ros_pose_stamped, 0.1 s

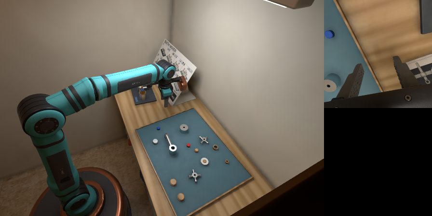R 717 -32 110, 0 1 -100, 43 90 1, 56. Camera 214 -563 825, 46 51 -73, 74 -67 0
pose: {position: {x: 0.7171, y: -0.0319, z: 0.1100}, orientation: {x: -0.220, y: -0.976, z: -0.005, w: 0.000}}
gripper: {position: 0.0556}

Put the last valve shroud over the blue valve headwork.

pose: {position: {x: 0.7134, y: -0.0996, z: 0.0992}, orientation: {x: -0.220, y: -0.976, z: -0.001, w: -0.001}}
